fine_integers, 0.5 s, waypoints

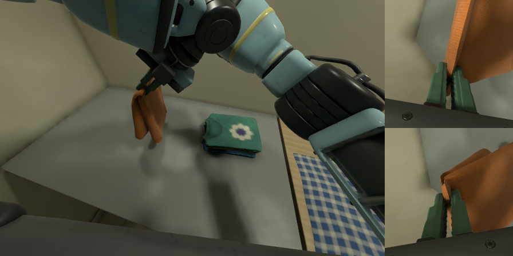R 608 165 1077, -6 75 -66, 4 -66 -75, 8. L 485 157 1077, 5 75 -65, 4 -66 -75, 8. Base. Head 6 49. Camera 209 7 1253, 66 7 -75, 10 -99 0
60838,16451,107655,-22890,-706,489,774,48534,15694,107693,-22855,-172,-806,763,0,0,0,1001,8511

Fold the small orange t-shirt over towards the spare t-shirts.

60871,16516,107636,-22890,-698,486,772,48541,15757,107679,-22855,-168,-796,755,38,-329,-58,1005,8511
